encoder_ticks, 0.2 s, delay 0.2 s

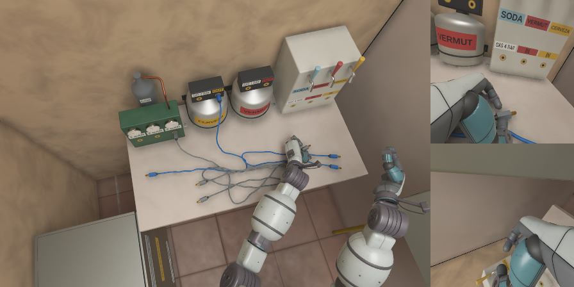R joints 17 -24 -5 126 -31 -57 139, 696 -123 358, 95 19 25, 31 -61 -73, 17, tips 24 32 133, 25 85 136, 9 54 93. L joints 32 16 -29 87 7 -49 80, 805 54 2, 35 -58 -73, -85 -53 1, 12, tips 26 -36 132, 26 -82 135, 9 -54 92. Torso joints 561. Base. Camera 311 420 1243, 36 3 -93, 9 -100 0
2244,1779,1989,3479,1694,1401,3628,17,24,32,133,25,85,136,9,54,93,2411,2229,1713,3034,2123,1494,2960,12,26,-36,132,26,-82,135,9,-54,92,561,0,0,2048

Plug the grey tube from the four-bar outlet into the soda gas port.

2249,1778,1990,3478,1694,1400,3628,17,24,32,133,25,85,136,9,54,92,2412,2226,1713,3028,2116,1500,2961,6,24,-39,133,26,-77,135,9,-55,93,560,0,0,2048
